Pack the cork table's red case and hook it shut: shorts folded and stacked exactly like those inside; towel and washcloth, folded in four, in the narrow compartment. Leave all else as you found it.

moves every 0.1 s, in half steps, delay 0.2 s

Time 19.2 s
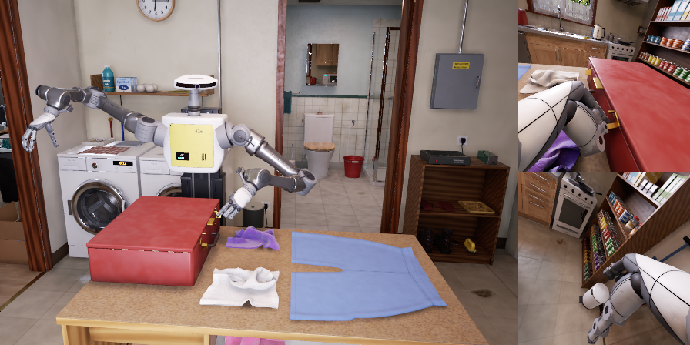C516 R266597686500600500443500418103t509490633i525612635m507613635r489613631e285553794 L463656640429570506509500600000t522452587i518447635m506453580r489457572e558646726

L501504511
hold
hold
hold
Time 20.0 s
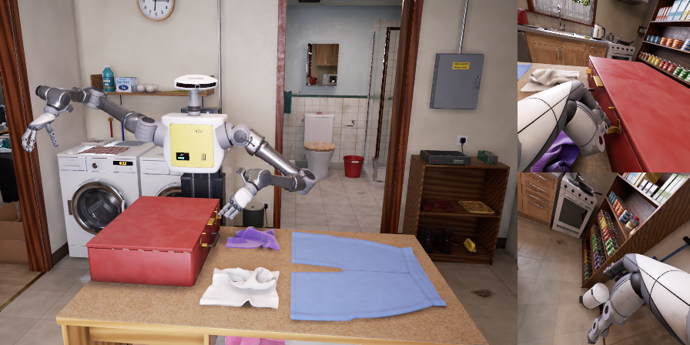C516 R266597686500600500443500418103t509490633i525612635m507613635r489613631e285553793 L465655641429570506509500600000t522453587i519451634m506453580r489457572e560644728

L525476490i500498501
L526474489500498500500i500498501
L531472477500490500500
L537470465500480500500i499498501
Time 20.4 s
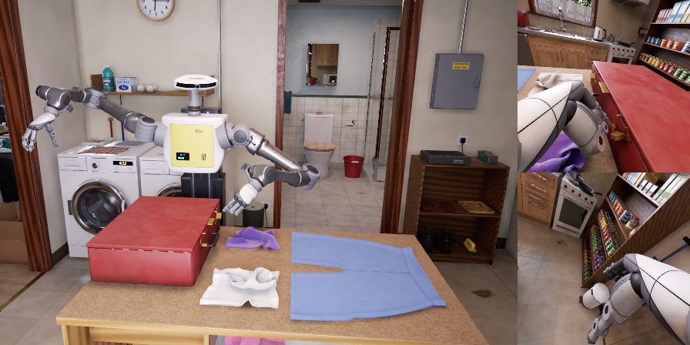C516 R266597686500600500443500418103t509490633i525612635m507613635r489613631e285553793 L469651639429571506509500600000t522453587i519451634m506453580r489457572e563640727

L541470457498476499500
L538472459498478499500
L524482473500486500500
L509492490
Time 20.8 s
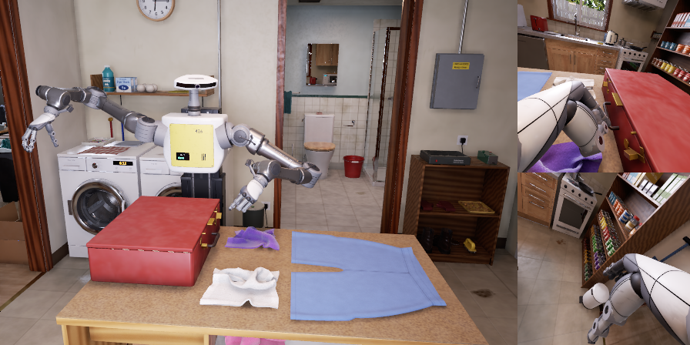C516 R266597686500600500443500418103t509490633i525612635m507613635r489613631e285553793 L476645631429571497496500600000t522452587i519449634m506453580r489457572e564637726

L502498501500498500500
hold
hold
Lt500498505i499492502m500500504r500500501
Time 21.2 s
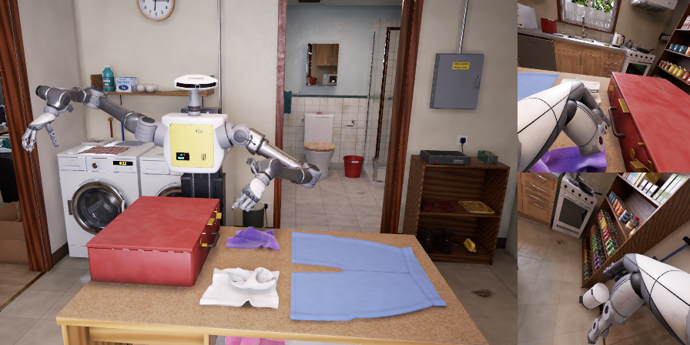C516 R266597686500600500443500418103t509490633i525612635m507613635r489613631e285553794 L479644628429570494491500600000t522452587i519449634m506453580r489457572e564637725

Lt496508531i499471505m499496523r500502514
Lt490533546i502457505m499472546r498489541
Lt488553536i505450499m500446546r497458555
Lt491547514i506465496m501448527r498433540
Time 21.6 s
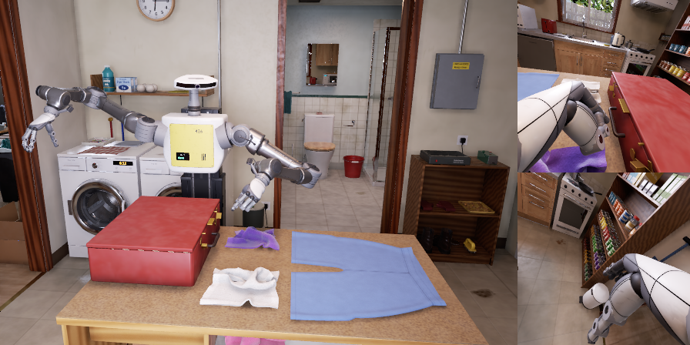C516 R266597686500600500443500418103t509490633i525612635m507613635r489613631e285553793 L478644628429570494491500600010t518462620i518425639m505447609r489458592e564637725

Lt496524501m501468507r500444515
Lt499509498i502490497m501484500r502476502
Lt500504499m500491500r502491498
L499498502498500499500t500501500i501496499m500498500r501499499
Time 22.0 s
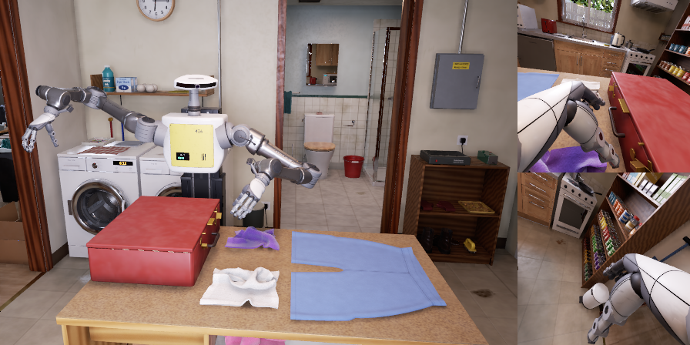C516 R266597686500600500443500418103t509490633i525612635m507613635r489613631e285553793 L478644628429570494491500600098t509508634i524393637m506393635r487391632e564637725

L498500499488506497500t500497501i501497499m500502500
L497500495478510496500t500490502i500501500m500504500r500504500
L496502493472512496500t501497500i500500499m500501500r500502500
L496500493470514496500t500498499i500500499m500504500r500504500
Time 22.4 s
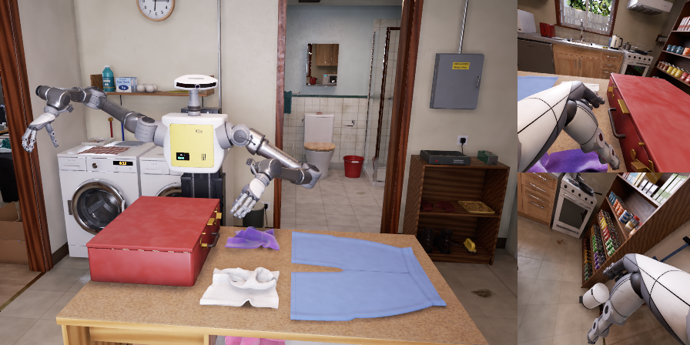C516 R266597686500600500443500418103t509490633i525612635m507613635r489613631e285553793 L478644628430571491495507600097t509505634i525393636m506391635r489390631e563638726

L496502493472514496500t500500499m500505500r500504500
L496502493472514496500t501497500i501498498r500505500
L496502493471514498500t501496500i501501498m500505500r500505500
L496500493471512498500t501496500i500504498m500505500r500505500
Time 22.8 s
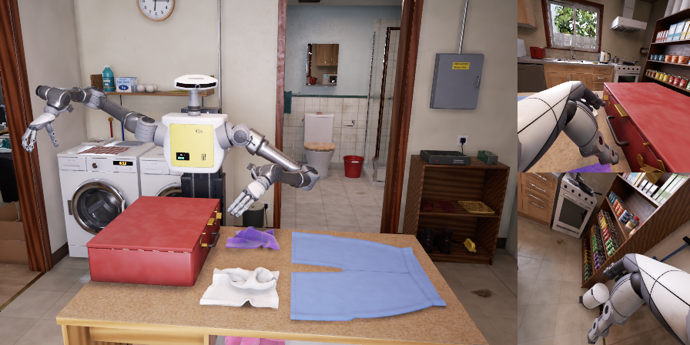C516 R266597686500600500443500418103t509490633i525612635m507613635r489613631e285553793 L477644625431571484505527596090t510502634i524395637m506396635r489396631e562641728

L498502493472512496500t501496500i500502499m500505500r500505500
L495502495472514496500t501496500i500503500m500505500r500505500
L496502493472514496500t501496500i500505500m500505500r500505500
L496502493472512496500t501496500i500505500m500505500r500505500
